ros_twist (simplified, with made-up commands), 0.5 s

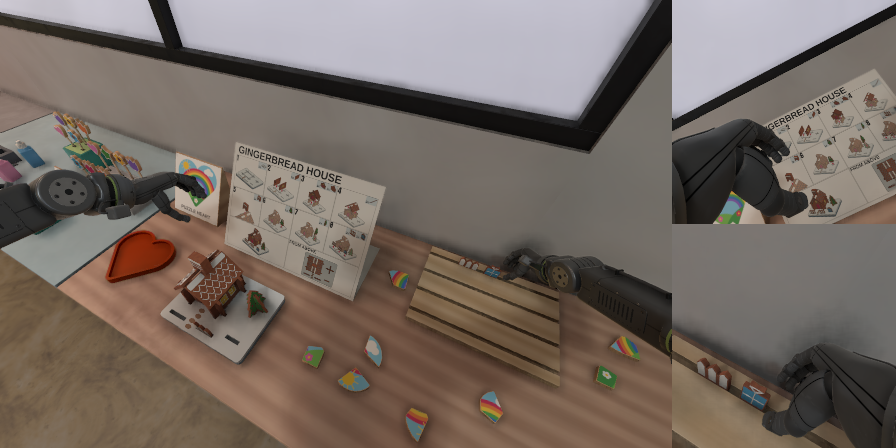R 614 -411 63, 14 32 -94, 93 -37 1, 36, tips 12 15 105, 18 64 105, 3 63 105, -11 64 102, -23 66 92. L 541 341 301, 22 -38 -90, -91 25 -32, 45, tips 12 -10 104, 18 -68 106, 4 -68 105, -10 -69 102, -23 -70 92. Base. Camera 134 8 703, 69 6 -72, 9 -100 0

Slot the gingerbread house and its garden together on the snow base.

right_twist: {linear: {x: 0.012, y: 0.027, z: -0.016}, angular: {x: 0.00, y: 0.00, z: 0.02}}
right_gripper: {position: 0.023}
right_thumb: {thumb_x: 0.000, thumb_y: 0.015, thumb_z: 0.000}
right_index: {index_x: 0.000, index_y: -0.015, index_z: 0.000}
right_middle: {middle_x: 0.000, middle_y: -0.013, middle_z: 0.000}
right_ring: {ring_x: 0.000, ring_y: -0.015, ring_z: 0.000}
right_little: {little_x: 0.000, little_y: -0.010, little_z: 0.000}
left_twist: {linear: {x: 0.000, y: 0.000, z: 0.000}, angular: {x: 0.00, y: 0.00, z: 0.00}}
left_gripper: {position: 0.045}
left_thumb: {thumb_x: 0.000, thumb_y: 0.000, thumb_z: 0.000}
left_index: {index_x: 0.000, index_y: 0.000, index_z: 0.000}
left_middle: {middle_x: 0.000, middle_y: 0.000, middle_z: 0.000}
left_ring: {ring_x: 0.000, ring_y: 0.000, ring_z: 0.000}
left_little: {little_x: 0.000, little_y: 0.000, little_z: 0.000}
cmd_vel: {linear: {x: 0.000, y: 0.000}, angular: {z: 0.000}}
